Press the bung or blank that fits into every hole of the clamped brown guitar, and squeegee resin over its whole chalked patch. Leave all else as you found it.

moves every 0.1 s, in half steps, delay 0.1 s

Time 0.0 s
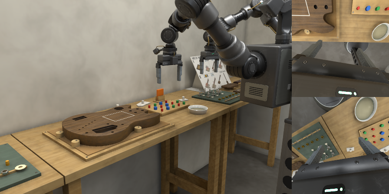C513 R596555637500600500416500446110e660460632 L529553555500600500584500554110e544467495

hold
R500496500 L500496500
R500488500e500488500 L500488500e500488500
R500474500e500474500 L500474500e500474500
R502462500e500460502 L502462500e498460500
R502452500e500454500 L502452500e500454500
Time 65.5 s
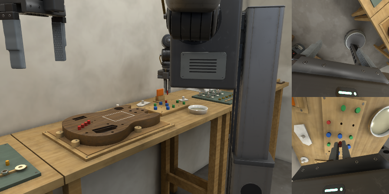C513 R530580617500600501590501457011e588490616 L455509366500600500523500597110e506423333

R418494413
R418498413
R419498414
R418500413
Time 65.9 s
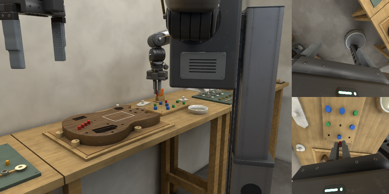C513 R514579600500600500590500457011e569489621 L454509366500600500523500597110e506423333

R418500413e370496498
R418500413e367494489
R418498413e360488477
R420500413e366486469
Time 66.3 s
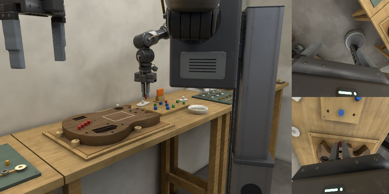C513 R498579583500600500590500457011e543489620 L454509366500600500523500597110e506422333

R420498413e368484456
R419500414
R419500414
R419500414e387490432
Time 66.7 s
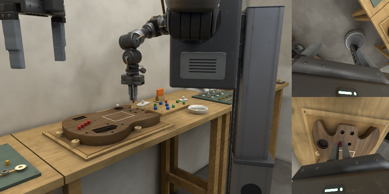C513 R482579566500600500590500457011e517486612 L454509366500600500523500597110e506423333

R419498414e390478424
R419498414e400480423
R422498414
R418500413
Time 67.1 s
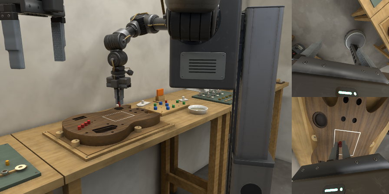C513 R466579549500600500590500457011e495484598 L454509366500600500523500597110e507423333

R419502414
R420502416
R424500417
R434502428e450498422
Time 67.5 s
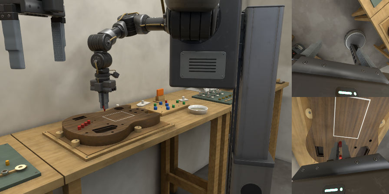C513 R450579532500600500590500457011e480485582 L454509366500600500523500597110e506422333

R447504443e463502434
R465510464e477506456
R480512480
R492510494
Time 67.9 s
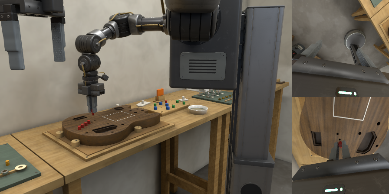C513 R441580522500600500590500457011e472486568 L454509366500600500523500597110e507423333

hold
hold
hold
hold
R499514499
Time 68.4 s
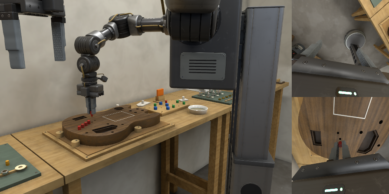C513 R440581522500600500590500457011e471486567 L454509366500600500523500597110e507423333

R497526500
R497534500
R499530501
R500526500
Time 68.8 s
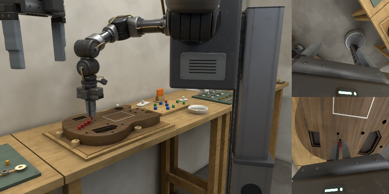C513 R440585521500600500590500457011e471489566 L454509366500600500523500597110e507423333

R500524500
R500522500
R500528500
R500530500
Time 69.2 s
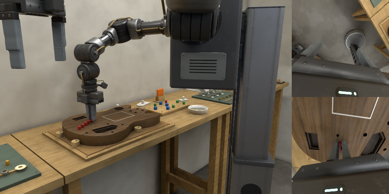C513 R440589522500600500590500457011e471492565 L455509366500600500523500597110e507423333

R500534500
hold
R500528500
hold
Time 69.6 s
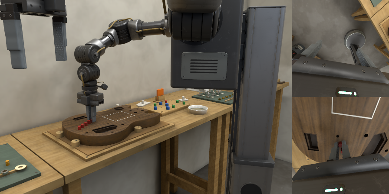C513 R440591522499600500590501457011e471493565 L455509366500600500523500597110e507423333

hold
R500512500
R500500500
R500498500
R500498500500500500510
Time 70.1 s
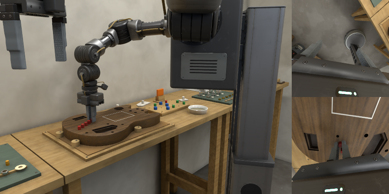C513 R440591522500600500590500457011e471493565 L455509366500600500523500597110e507423333

hold
hold
hold
R500496500
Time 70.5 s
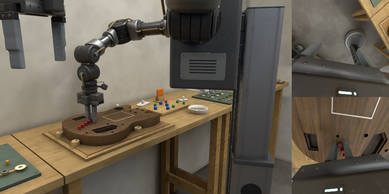C513 R440590521500600500590500457021e471493565 L454509366500600500523500597110e507423333

R501480501
R504464504
R523458525e512464532
R542466551500500500508
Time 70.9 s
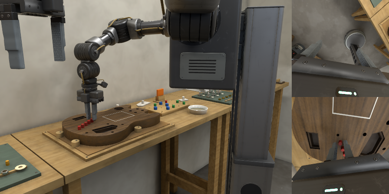C513 R440588522500600500590500457021e471491566 L454509366500600500523500597110e507423333

R562478576
R572490591
R576496598
R576500595
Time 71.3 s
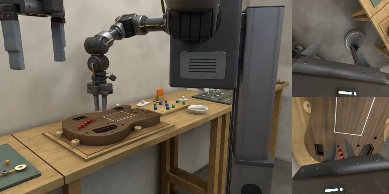C513 R450582535499600500590501457029e480486581 L454509366500600500523500597110e506422333

R576500595e581494586
R576500593e587490583
R576500595e594490580
R576500595
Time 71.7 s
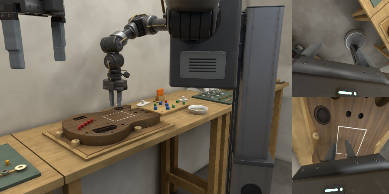C513 R465582553499600500590501457029e495485598 L454509366500600500523500597110e506423333

R578500597
R576502595
R578500597
R576500595
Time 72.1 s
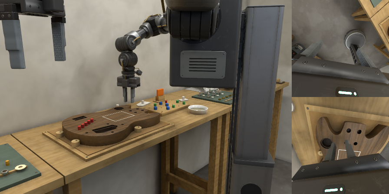C513 R480582572500600500590500457029e517485612 L454509366500600500523500597110e506422333

R576500595
R576500595
R576500595
R578500597
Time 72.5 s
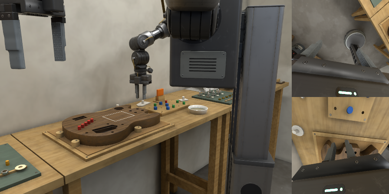C513 R495582591500600500590500457029e541486620 L454509366500600500523500597110e506422333

R576500595
R576500595
R576500595
R576502595e587516487
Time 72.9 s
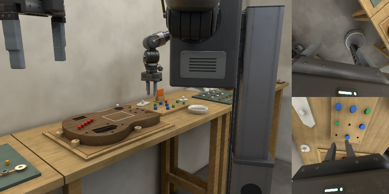C513 R510582610500600500590500457029e564488621 L454509366500600500523500597110e506422333

R575510594e572516485
R574518592e560516487
R562528576e537510491
R547538560e517508495
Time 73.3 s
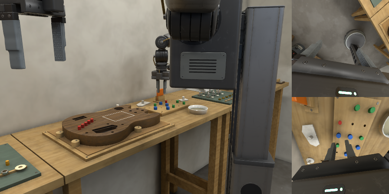C513 R525583628500600500590500457029e580491619 L454509366500600500523500597110e507423333

R528542534501500499500
R513538518
R503524503
R499508501
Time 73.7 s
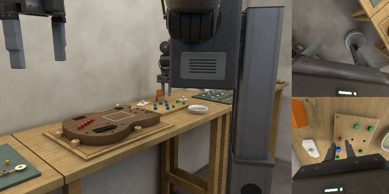C513 R532591637500600500590500457029e581492618 L454509366500600500523500597110e507423333

hold
hold
hold
R499512499
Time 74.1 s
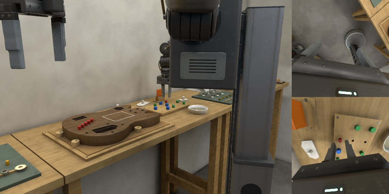C513 R532592637500600500590500457029e581492618 L454509366500600500523500597110e507423333

R499524499
R499534499
R497536500
R499530499
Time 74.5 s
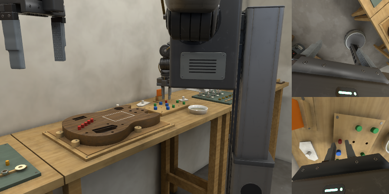C513 R532596637500600500590500457029e578492619 L454509366500600500523500597110e507423333

R500520500
hold
hold
hold
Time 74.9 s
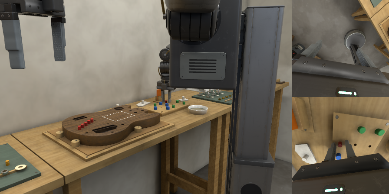C513 R532601637500600500590500457029e575492620 L454509366500600500523500597110e507423333

R500500500500500500471
hold
hold
hold
hold
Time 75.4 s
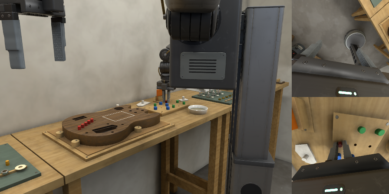C513 R532601637500600500590500457012e575492620 L454509366500600500523500597110e507423333

hold
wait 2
R500482500
R499462499
R496438496
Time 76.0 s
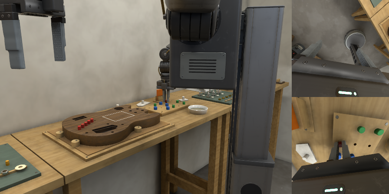C513 R531599637500600500590500457011e576492620 L454509366500600500523500597110e507423333

R492426488
R471420464
R451430439500500500500
R431450419
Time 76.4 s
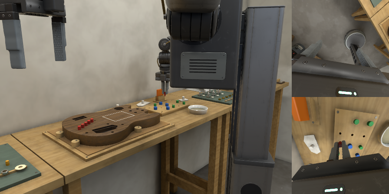C513 R528585632500600501590501457011e582491618 L455509366500600500523500597110e507423333

R423468410
R421486404
R421496402
R422500403
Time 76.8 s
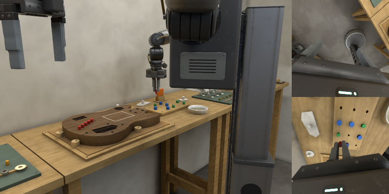C513 R513579615500600501590500457011e572489620 L454509366500600500523500597110e507423333

R422500403
R421500402
R421500402
R420498403
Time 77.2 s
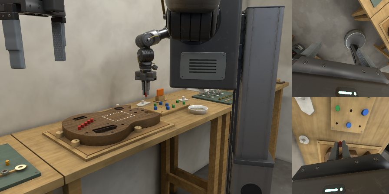C513 R498579596500600501590500457011e551488621 L454509366500600500523500597110e507423333

R421500404
R420500403499500501500e375494464
R421500402e373480452 Le500498500
R421498404e377476446
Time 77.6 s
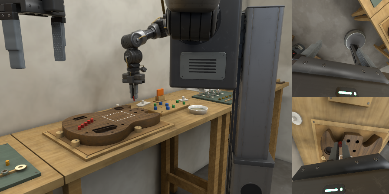C513 R482579577500600500590500457011e526488616 L454509366500600500523500597110e506423333

R421498404
R421498404
R424500405
R424500405
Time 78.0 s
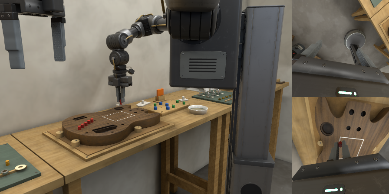C513 R469579560500600500590500457011e502485604 L454509366500600500523500597110e506422333

R422500403e410500417
R422500406e418498410
R426502410
R435502421
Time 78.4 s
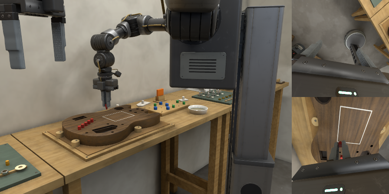C513 R452579539500600500590500457011e485486587 L454509366500600500523500597110e506422333

R449506436
R466508458
R482512476
R492510491
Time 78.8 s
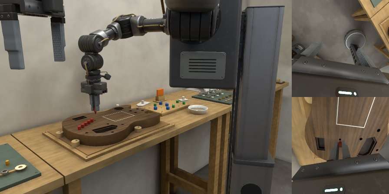C513 R443580528500600500590500457011e475487574 L454509366500600500523500597110e506422333

hold
hold
R501500501
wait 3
R501500501
hold
hold
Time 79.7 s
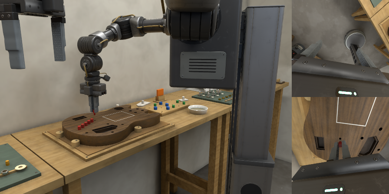C513 R442581527499600500590501457011e474488573 L454509366500600500523500597110e506422333

hold
R500512500
R499526501499500499500
R500532500
R497530500
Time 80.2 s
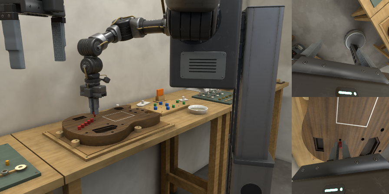C513 R442585528500600500590500457011e474490572 L454509366500600500523500597110e506422333

R499526499
R500524500
R501522501
R501528501
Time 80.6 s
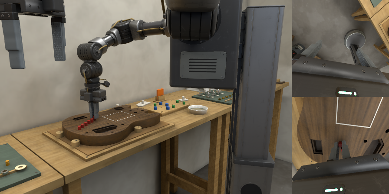C513 R442588527500600499590500457011e474493572 L454509366500600500523500597110e506422333

R501530501
R501534501
R501534501
hold
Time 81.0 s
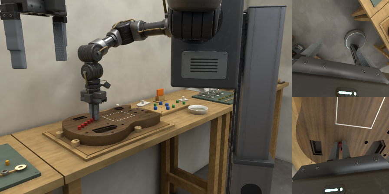C513 R442590527499600500590501457011e474495571 L455509366500600500523500597110e506422333

R501526501
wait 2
R501512501
R501500501e496490498
R500498500e499490499 Le501500501
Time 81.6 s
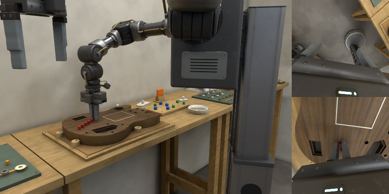C513 R442591527499600500590500457011e474495571 L455509366500600500523500597110e506422333

R500496500500500500510
hold
hold
hold
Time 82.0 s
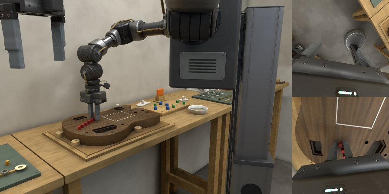C513 R442590527500600500590500457021e474494571 L454509366500600500523500597110e507422333

R500498500
R501482501
R504466504
R518458524
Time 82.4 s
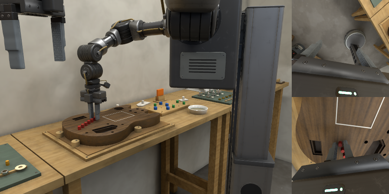C513 R442589527500600500590500457021e474493571 L454509366500600500523500597110e507422333

R540466548500500500511
R556478573
R568490586
R571496592e568490586
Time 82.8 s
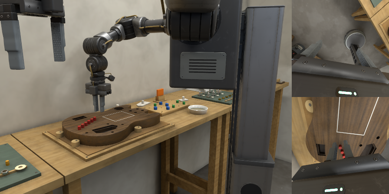C513 R448582535499600500590500457024e480488581 L454509366500600500523500597110e507422333

R571498592e576490583
R572498591e583492579
R574500590e589496576
R572500591e593496572
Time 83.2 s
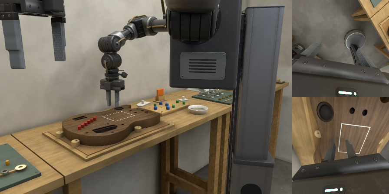C513 R462582553499600499590500457032e495487598 L454509366500600500523500597110e507423333

R572502594e598498563
R572500594
R574500592
R572500591
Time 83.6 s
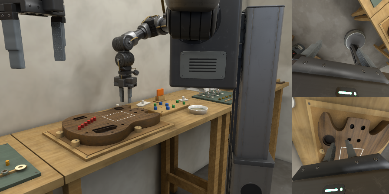C513 R476582571499600499590500457032e514486611 L454509366500600500523500597110e506422333

R572500591
R571500592
R572500594
R572502594
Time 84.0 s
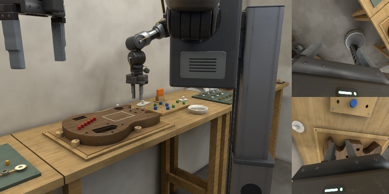C513 R490582589500600499590500457032e537487619 L454509366500600500523500597110e506422333

R571504589
R571510589501500499500
R568518586
R559530573
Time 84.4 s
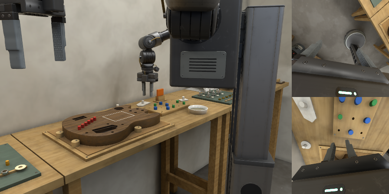C513 R504582607500600499590500457032e558488621 L454509366500600500523500597110e506422333

R545538557
R525540531
R510536515
R501522504
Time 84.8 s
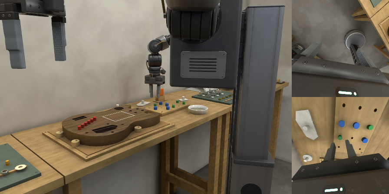C513 R514589619500600499590500457032e566490621 L455509366500600500523500597110e506422333

R500510500
hold
hold
hold
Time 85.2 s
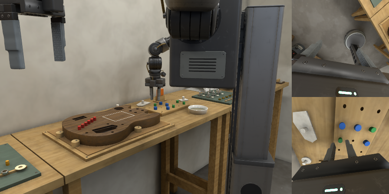C513 R514592619500600500590500457032e565490621 L454509366500600500523500597110e506422333

hold
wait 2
R499498499
hold
hold
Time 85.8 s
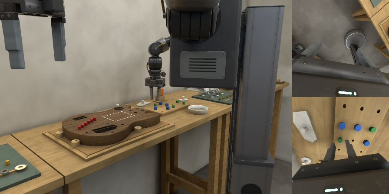C513 R514592619500600500590500457032e565490621 L454509366500600500523500597110e506422333

hold
R500514500
R500526500
R500536500
R500536500
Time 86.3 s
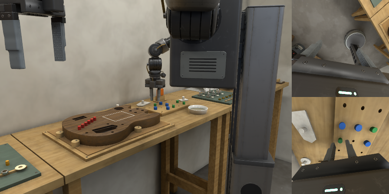C513 R514594619500600500590500457032e564491621 L454509366500600500523500597110e506422333

R500530500
R500520500
R500510500
hold
